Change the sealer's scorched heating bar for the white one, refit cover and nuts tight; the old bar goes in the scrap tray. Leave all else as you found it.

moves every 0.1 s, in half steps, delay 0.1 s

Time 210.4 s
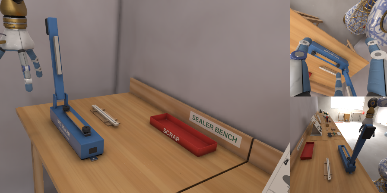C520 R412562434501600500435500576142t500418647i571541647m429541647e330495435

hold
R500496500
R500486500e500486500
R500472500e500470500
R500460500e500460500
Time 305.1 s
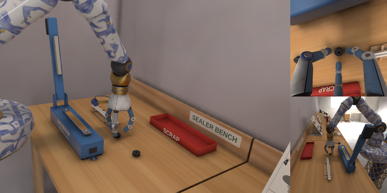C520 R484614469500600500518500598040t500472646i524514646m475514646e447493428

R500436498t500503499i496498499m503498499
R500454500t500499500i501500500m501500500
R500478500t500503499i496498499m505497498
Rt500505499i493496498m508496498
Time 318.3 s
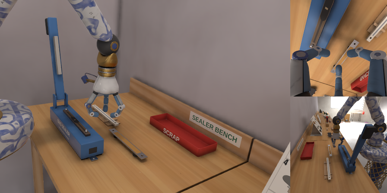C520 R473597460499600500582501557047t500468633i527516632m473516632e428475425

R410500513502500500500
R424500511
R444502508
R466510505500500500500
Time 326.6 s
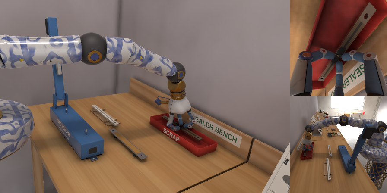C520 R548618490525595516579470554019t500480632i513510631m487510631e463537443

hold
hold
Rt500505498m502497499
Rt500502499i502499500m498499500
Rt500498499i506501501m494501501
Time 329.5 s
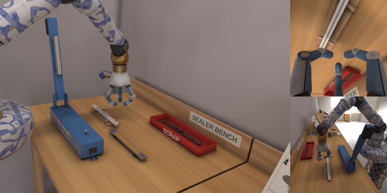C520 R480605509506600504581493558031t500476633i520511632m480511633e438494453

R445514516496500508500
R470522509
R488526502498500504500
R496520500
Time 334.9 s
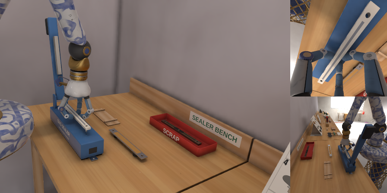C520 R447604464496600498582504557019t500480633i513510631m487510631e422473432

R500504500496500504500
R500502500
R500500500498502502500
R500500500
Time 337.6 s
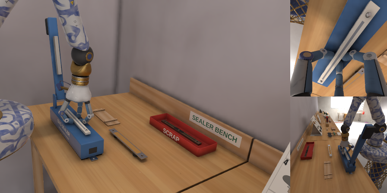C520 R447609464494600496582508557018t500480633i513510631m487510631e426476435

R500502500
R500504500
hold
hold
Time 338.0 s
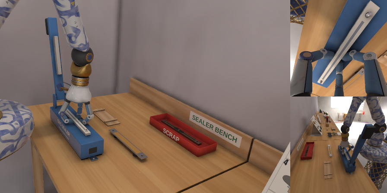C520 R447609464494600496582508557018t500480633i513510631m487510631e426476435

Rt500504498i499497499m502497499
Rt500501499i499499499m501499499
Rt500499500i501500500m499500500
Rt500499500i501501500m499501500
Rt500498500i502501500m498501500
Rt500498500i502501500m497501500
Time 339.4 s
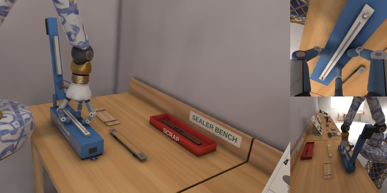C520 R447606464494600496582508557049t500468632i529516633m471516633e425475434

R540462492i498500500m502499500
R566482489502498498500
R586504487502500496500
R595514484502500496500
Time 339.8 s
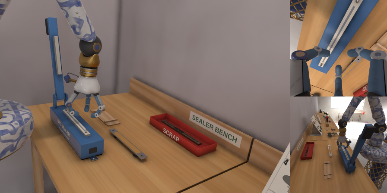C520 R457600462495600497582505557048t500468632i528516633m472516633e423473429

R595514484
R593512484502500496500
R593514484
R591514484502500496500e549538484
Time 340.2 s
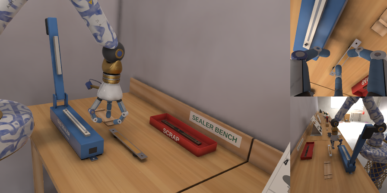C520 R476603459497600498582504557047t500468632i528516633m472516633e434480428

R586514487502500496500
R564520490502500496500
R538526495502500496500
R516526497
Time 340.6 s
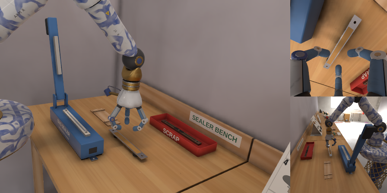C520 R494607456499600500582501557047t500468632i528516633m472516633e444488425

R504522500
R500514500
R500504500500500498500
hold
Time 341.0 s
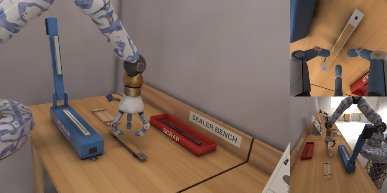C520 R495611456500600500582500557047t500468632i528516633m472516633e447491426

hold
R500520500
R500540500
R498546500
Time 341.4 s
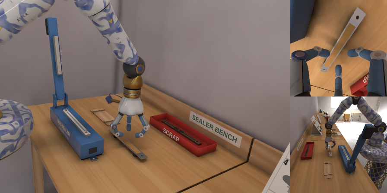C520 R495614456500600500582500557047t500468632i528516633m472516633e447492426

R498542500
R498530500
R500516500
R500506500
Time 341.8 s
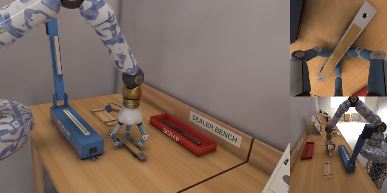C520 R495622456500600500582500557047t500468632i528516633m472516633e451497428

hold
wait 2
Rt500504500i496497499m504498499
hold
Ri496497500m505498500
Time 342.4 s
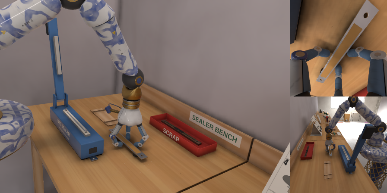C520 R495623456500600500582500557047t500468632i527516633m472516633e451498428

Ri496498500m504498500
Rt500506500i496498500m504498500
Ri496498500m504497500
Rt500499500i498499500m504497500
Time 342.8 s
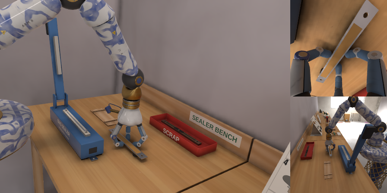C520 R495623456500600500582500557037t500472632i523513633m477513633e451498428

Rt500500499i498498499m502498499
Rt500503498i496496497m504497497
Rt500505498i496496497
Rt500506498i495496498m504497498
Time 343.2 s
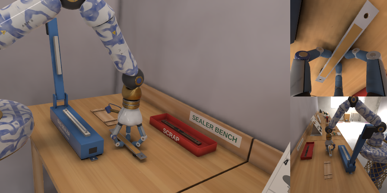C520 R495623456500600500582500557033t500473633i520513633m480512633e451498428

hold
Ri496497498m504496498
hold
hold
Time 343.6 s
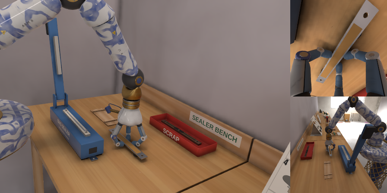C520 R495623456500600500582500557030t500474633i518512632m482512632e451498428

hold
R500490500
R500480500
R500462500
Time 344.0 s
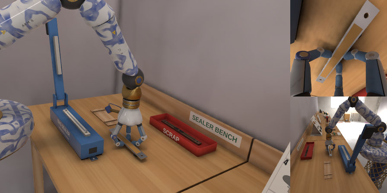C520 R495622456500600500582500557029t500474633i517512631m483511632e451497428

R500446500
R496428500
R490420500
R472432505
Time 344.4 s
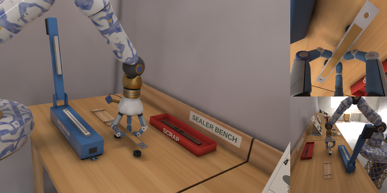C520 R495611456501600500582500557029t500474633i517512631m483511632e446490426

R452454508
R430474513
R417490515
R409498518
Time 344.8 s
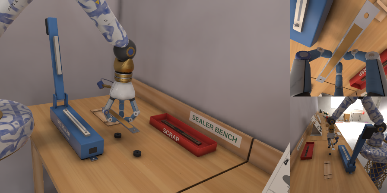C520 R485600458501600500582499557029t500474633i517512631m483511632e436481425

R405500518
R405498516i499496499
R407498516
R413500515
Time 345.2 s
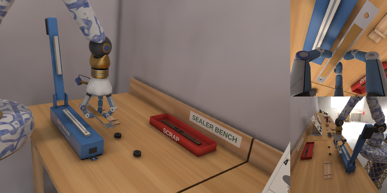C520 R467600461501600500582499557029t500474633i517512631m483511632e425474428

R424502513i497497498
R446512508
R472522503
R490524502
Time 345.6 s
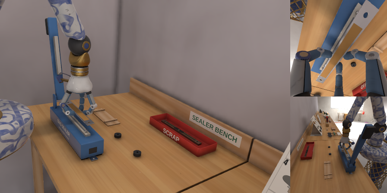C520 R448601464501600500582499557029t500474633i517512631m483512631e418471431

R498518502
hold
hold
hold
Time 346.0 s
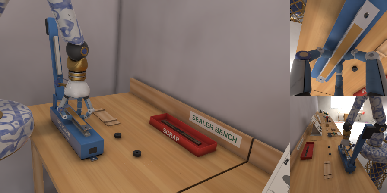C520 R447605465500600500582500557028t500474633i517512631m483512631e420472433

hold
R500504498498500502500
R500506498496500504500
R502504500496500504500
hold
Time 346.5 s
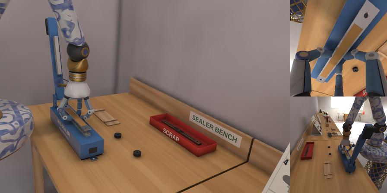C520 R447605465499600499582502557028t500474633i517512631m483512631e421473433

R500502500
hold
hold
R498500500
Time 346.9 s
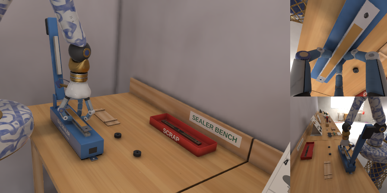C520 R447606465498600498582503557028t500474633i517512631m483512631e422473434

hold
R500502498
hold
R500500500
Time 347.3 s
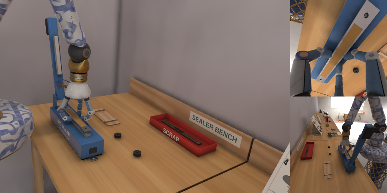C520 R447606464498600498582503557028t500474633i517512631m483512631e422474434

R500502502
R500506502
hold
hold
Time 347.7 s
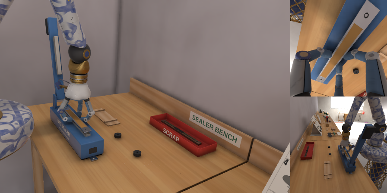C520 R447607465498600498582503557028t500474633i517512631m483512631e423474434

hold
R500504500e508504498
R500508500
R500506498
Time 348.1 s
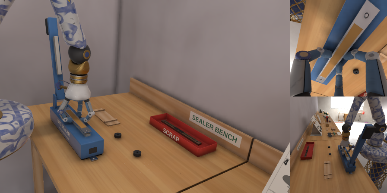C520 R447608465498600498582503557028t500474633i517512631m483512631e424474434

R500504500
Ri499496499
hold
R500500500
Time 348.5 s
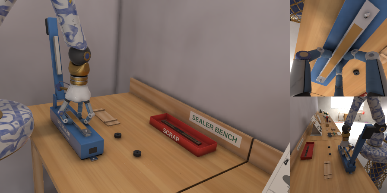C520 R447609465498600498582503557028t500474633i517512631m483512631e425475435

Ri498497498
hold
R498500498
R500502498
hold
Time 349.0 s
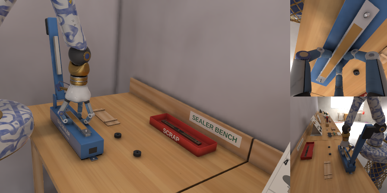C520 R447609465498600498582503557028t500474633i517512631m483512631e425475435

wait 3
Rt500502499i499498499m501498499
Rt500501500i499500500m501500500
Rt500499500i501500500m499500500
Rt500498500i502501500m498501500
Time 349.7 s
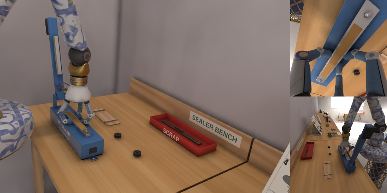C520 R447609465498600498582503557029t500473633i517512631m483512631e425475435

Rt500498500i503501500m497501500
Rt500497500i503501500m497501500
Rt500495500i507503500m492503500
R500500500t500496500i507503501m493503501
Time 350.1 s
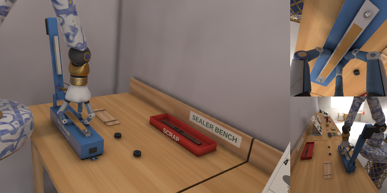C520 R447609465498600498582503557034t500471633i519513631m481513632e425475435

Rt500499499i506502501m494502501
hold
R500488500t500501500i502500501m497501501
R500468500
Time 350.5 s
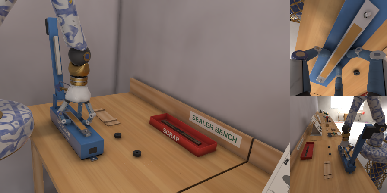C520 R447609465498600498582503557045t500468632i526515632m474515632e425475435

R500454500
R500450500
R500460500
R500480500
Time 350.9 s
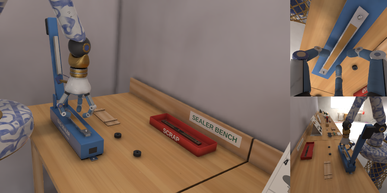C520 R447601465498600498582503557047t500468633i527515633m472516633e419471431

hold
hold
hold
Rt500498502i502501502m499501502
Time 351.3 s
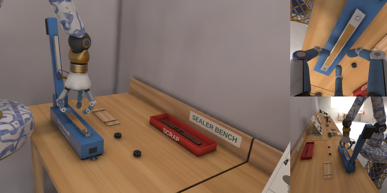C520 R447598465498600498582503557047t500468633i527515633m472516633e417470429

Rt500488510i512507510m489506510
Rt500470515i527516515m473515515
Rt500457511i536521512m465520512
Ri532519505m468518505
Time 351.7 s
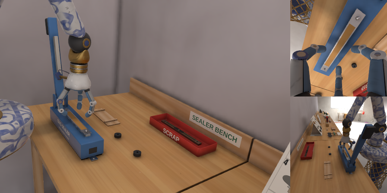C520 R447598465498600498582503557086t500449646i544526645m455526646e417470429

Rt500477499i520512499m480512499
hold
hold
hold
R514500501500482500500t500509500i495497500m504497500
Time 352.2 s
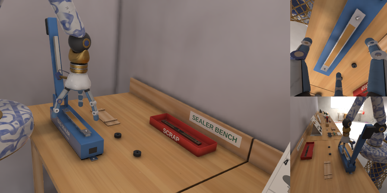C520 R447598465498600498582503557142t500418647i570541647m429541647e417470429

R526502503500462500500t500513500i490494500m509494500
R534502505500452500500i490494500m510494500
R538502507502448500500t500508499i491494499m509495499
R538502505502446500500t500506500i491494500m509495500
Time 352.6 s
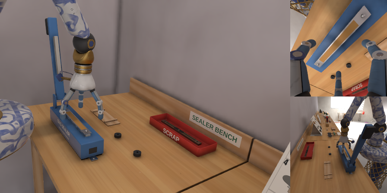C520 R452598465498600497567503575126t500429647i561536647m437536647e421471429

R540502504502444500500t500505500i490494500m509495500
R540500504502446500500t500505500i489494500m510494500
R540500504500446500500t500506500i490494500m510495500
R538502505500446500500t500507500i490494500m510495500
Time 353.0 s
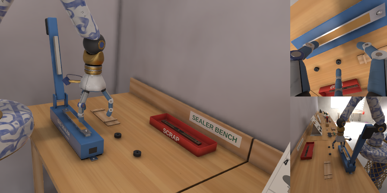C520 R461599466499600498530502595105t500436647i550529647m448530647e427475427

R538502507502444500500t500508500i490494500m510494500
R540502506502446500500t500508500i490494500m510494500
R540502504502446500500t500509500i489494500m510494500e531522479
R538502505502444498500t500509500i489494500m510494500e531522479
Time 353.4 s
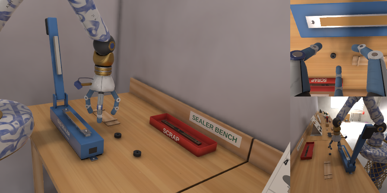C520 R469599467499600498489502599081t500445647i539522647m460523647e434479424

R538500505502444498500t500509500i489494500m511494500
R540500506502446500500t500512500i491495500m511494500
R540504504502446500500t500512500i495497500m505497500
R534512503502446500500t500512500i497498500m505497500
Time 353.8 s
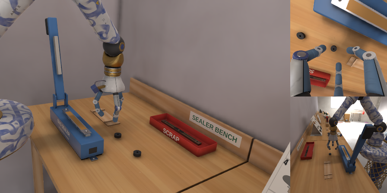C520 R478599469500600499450501586055t500457647i527515647m472517647e441484420

R524522503502446500500t500509500m501499500
R514536503500448500500t500503499i494497498m507496498
R506546502500454500500t500502500i499500500m501499500
R502540500500466498500t500502500i499500500m502499500
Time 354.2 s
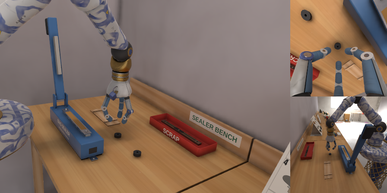C520 R484604469500600500419500559041t500469647i523513647m476514647e447491417

R500528500502476498500t500505499i497498499m504498499
R498514500t500502500i502501500m499501500
R500504500500498500500t500502500
hold
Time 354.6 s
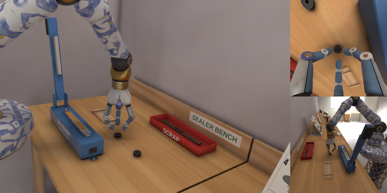C520 R484611469500600500410500543035t500472646i521512646m479512646e451495417

R500498500500500500500
hold
R500502500
R500518502
R502534502
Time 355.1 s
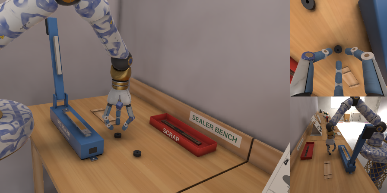C520 R484611469500600500410500543038t500473646i523514646m477514646e451495417

R502540502
R500538502
R500526502
R500514500
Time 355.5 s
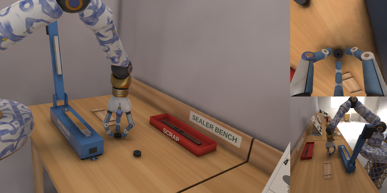C520 R484618470500600500410500543038t500473646i524514646m477514646e454500420

hold
hold
hold
R500500500t500505500i497498500m504497500
hold
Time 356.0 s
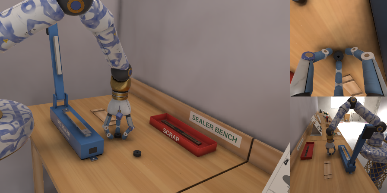C520 R484621470500600500410500543038t500473646i524514646m477514646e455501420

Rt500505500i496498500
Rt500505500i496498500m504498500
Rt500505500m504498500
Rt500505500i496498500m504498500
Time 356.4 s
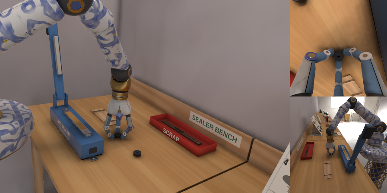C520 R484621470500600500410500543029t500478646i520512646m480511646e455501420

Rt500505500i496498500m504498500
Rt500502499i498498499m503498499
Rt500505498i494496497m507496497
Rt500508496i490494495m511493494
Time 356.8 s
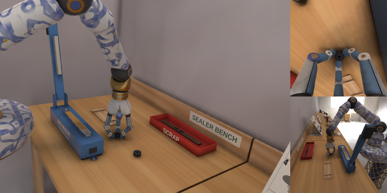C520 R484621470500600500410500543023t500482647i518511647m483510647e455501420

Rt500508496i490494495
hold
hold
R500494500500498500500
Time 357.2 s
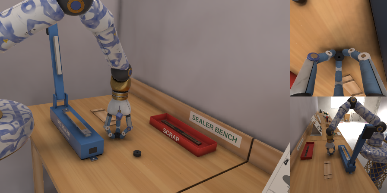C520 R484621470500600500410500543021t500483646i517510646m483510646e455501420

R500482500500496500500
R500464500500492500500
R500446500500486500500
R500424500500482500500
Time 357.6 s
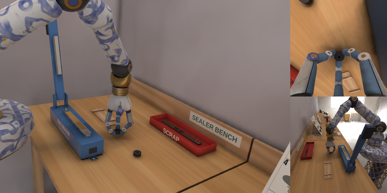C520 R484615470500600500408500538021t500482646i517510646m483510646e453499419

R496410500500476500500e471462469
R482416503500464502500
R464432507500448502500
R441460516498428500500
